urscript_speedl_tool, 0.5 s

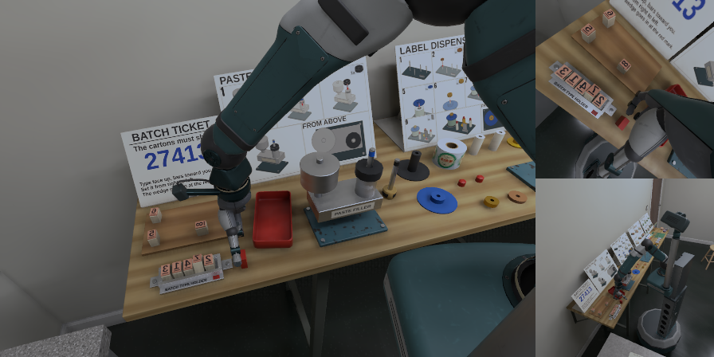R -100 512 369, 10 80 -59, -14 60 79, 55, tips 15 -12 123, 23 75 99, 5 40 64. Camera 576, -5 66 75, 100 7 0

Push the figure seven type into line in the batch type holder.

speedl(in_tool([0.144, 0.041, 0.021, 0.00, -0.06, -0.07]), a=5)
rq_move(109)
set_thumb([0.000, 0.000, 0.000])
set_index([0.000, 0.000, 0.000])
set_middle([0.000, 0.000, 0.000])
